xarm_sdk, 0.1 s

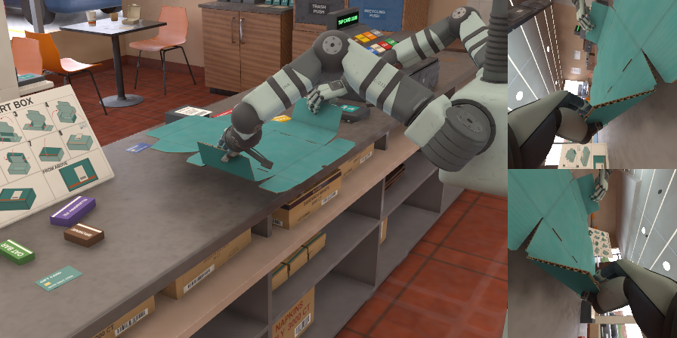R 622 -232 1095, 58 1 -82, 40 87 30, 0, tips 12 32 102, 18 41 104, 6 47 104, -10 51 102. L 623 230 1096, 59 -1 -81, -40 87 -30, 0, tips 11 -34 102, 18 -42 103, 4 -49 105, -10 -53 102. Base. Camera -232 1320 1654, 53 -75 -39, -82 -57 -2
right.set_servo_cartesian([621.8, -231.9, 1095.3, 160.0, 29.7, 144.9])
right.set_gripper_position(0)
right.move_thumb(11.9, 32.1, 102.0)
right.move_index(17.6, 40.6, 103.6)
right.move_middle(5.6, 46.7, 103.7)
right.move_ring(-10.0, 50.8, 101.9)
left.set_servo_cartesian([623.3, 230.4, 1095.9, -159.8, 30.4, -144.4])
left.set_gripper_position(0)
left.move_thumb(11.5, -33.6, 101.7)
left.move_index(18.0, -42.0, 102.8)
left.move_middle(4.3, -49.3, 105.2)
left.move_ring(-10.5, -53.0, 102.2)
base.move(0.0, 0.0, 0.0)

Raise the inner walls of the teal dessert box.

right.set_servo_cartesian([596.4, -232.1, 1095.9, 160.3, 29.7, 144.7])
right.move_thumb(20.3, 65.2, 79.9)
right.move_index(15.5, 21.8, 92.5)
right.move_middle(4.4, 36.3, 97.6)
right.move_ring(-9.8, 47.2, 100.6)
left.set_servo_cartesian([598.0, 230.4, 1095.8, -160.1, 30.3, -144.2])
left.move_thumb(21.4, -66.7, 79.6)
left.move_index(16.3, -26.8, 94.4)
left.move_middle(4.1, -36.0, 98.8)
left.move_ring(-10.2, -49.0, 101.0)
base.move(0.0, 0.1, 0.0)
